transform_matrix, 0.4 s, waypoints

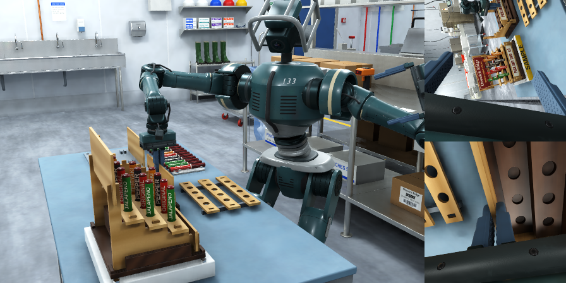R 486 -219 98, 0 0 -100, 87 -49 0, 5. L 345 445 366, 28 -90 -34, 14 39 -91, 110. Base. Camera 1508 763 567, -77 -58 -26, -59 80 -2
right matrix: 0.490 0.872 -0.001 0.486 0.872 -0.490 0.000 -0.219 -0.001 -0.001 -1.000 0.098; gripper: 0.005
left matrix: -0.950 0.143 0.276 0.345 -0.203 0.390 -0.898 0.445 -0.236 -0.910 -0.341 0.366; gripper: 0.110
base: 0.000 0.000 0.000

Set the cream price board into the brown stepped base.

right matrix: 0.495 0.869 0.003 0.486 0.869 -0.495 -0.005 -0.219 -0.003 0.005 -1.000 0.078; gripper: 0.000
left matrix: -0.949 0.146 0.278 0.345 -0.202 0.394 -0.896 0.445 -0.240 -0.907 -0.345 0.366
